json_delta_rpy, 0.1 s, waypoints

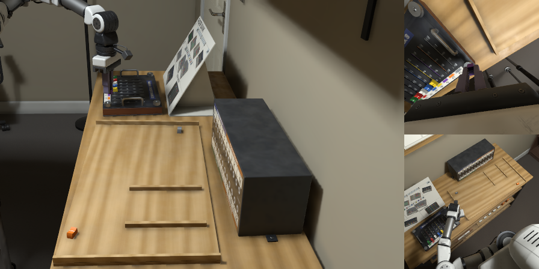R 587 147 905, -1 -1 -100, -28 -96 1, 12. Base. Camera 874 -1287 1462, 2 89 -45, 100 0 5

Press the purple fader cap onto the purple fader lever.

{"arm": {"position": {"x": 0.7, "y": 62.4, "z": 0.4}, "rotation": {"roll": 0.4, "pitch": -0.3, "yaw": 13.5}, "grip": 0.00}, "base": {"forward": -0.4, "left": 0.0, "turn_left": 0.0}}
